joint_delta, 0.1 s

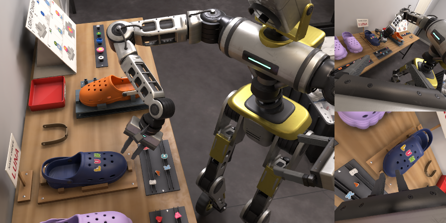R joints 87 44 -109 118 -133 86 51, 450 -220 913, 44 -31 -84, 39 -78 49, 29. L joints 16 57 18 119 -50 92 -38, 318 227 1164, 3 -90 -43, -100 -5 5, 110. Torso joints 446. Base. Camera 892 376 1830, -51 -49 -71, -68 73 -1

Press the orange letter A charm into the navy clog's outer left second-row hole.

R437427517496465586755500 L495498502501498500498500 T502 B500500500
